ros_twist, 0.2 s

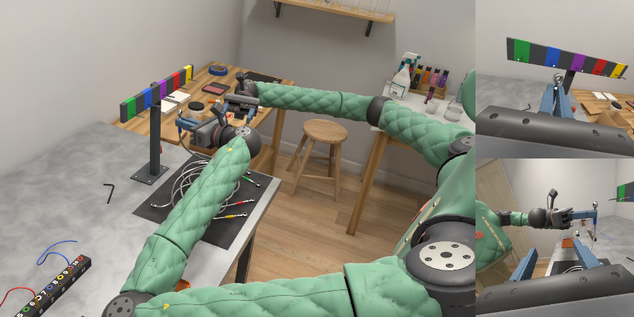R 736 -177 1056, -37 93 0, 93 37 0, 70. L 805 1 1078, 100 -2 -8, -2 -100 1, 8. Camera 176 823 1611, 40 -75 -52, -84 -53 12

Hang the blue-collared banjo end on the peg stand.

right_twist: {linear: {x: 0.000, y: 0.000, z: 0.000}, angular: {x: 0.00, y: 0.00, z: 0.00}}
right_gripper: {position: 0.070}
left_twist: {linear: {x: 0.058, y: -0.009, z: -0.005}, angular: {x: -0.02, y: 0.01, z: 0.52}}
left_gripper: {position: 0.000}
